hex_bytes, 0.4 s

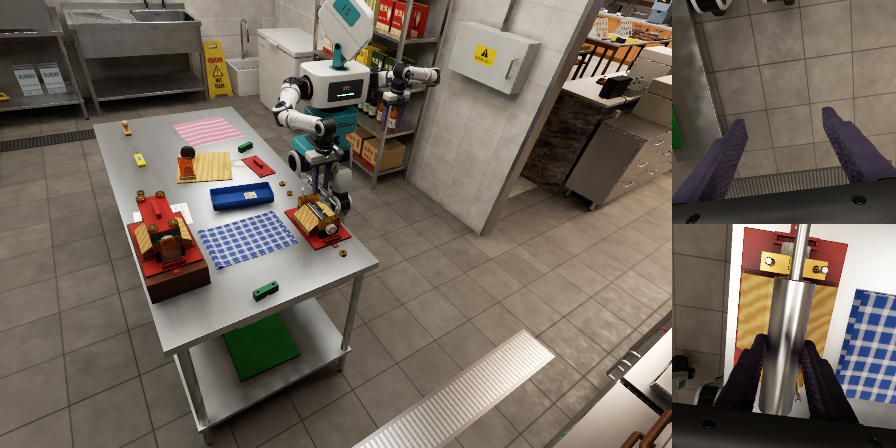R 20 815 1208, 0 100 0, -84 0 -54, 37. L 340 740 1682, 0 100 0, 84 0 55, 80. Base. Camera 1005, 6 63 77, 99 -10 0

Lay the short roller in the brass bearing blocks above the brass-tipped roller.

80580895B7F081B800FFF8008008008008008005F6804800800
